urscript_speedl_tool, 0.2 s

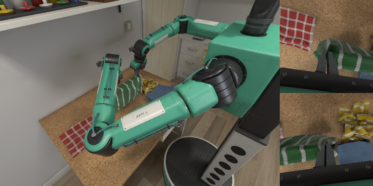R -46 519 789, -20 97 17, 67 1 74, 2. L -187 518 637, -19 97 17, 66 -1 75, 5. Base. Camera 1555, -3 66 75, 100 4 0

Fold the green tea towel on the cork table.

speedl(in_tool([0.000, 0.000, 0.000, 0.00, 0.00, 0.00]), a=5) # right
rq_move(255) # right
speedl(in_tool([0.000, 0.000, 0.000, 0.00, 0.00, 0.00]), a=5) # left
rq_move(240) # left
set_base([0.000, 0.000, 0.00])
